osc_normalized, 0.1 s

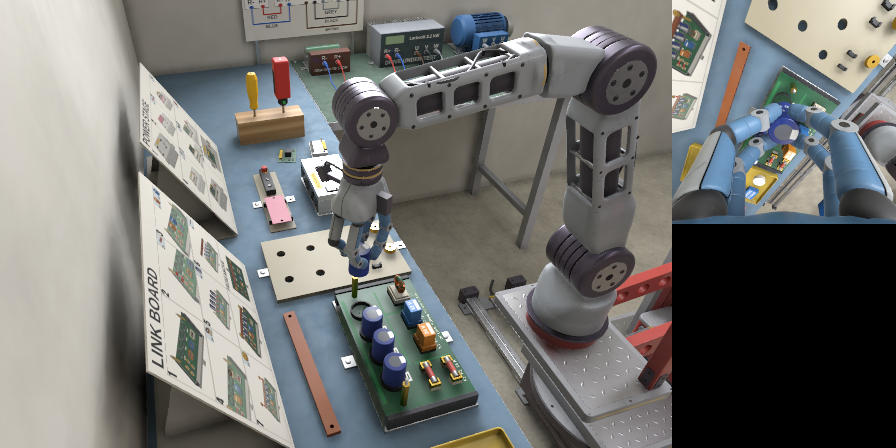R 815 -3 157, 0 1 -100, -85 -52 -1, 5, tips 20 -9 144, 18 12 145, -18 12 145, -18 -14 145. Base. Camera 1037 591 715, -23 -75 -62, -96 29 0

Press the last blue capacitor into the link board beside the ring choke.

[-0.007, 0.018, -0.100, 0.001, -0.002, -0.098, 1.00, 0.000, 0.000, 0.000, 0.000, 0.000, 0.000, 0.000, 0.000, 0.000, 0.000, 0.000, 0.000, 0.000, 0.000, 0.000]
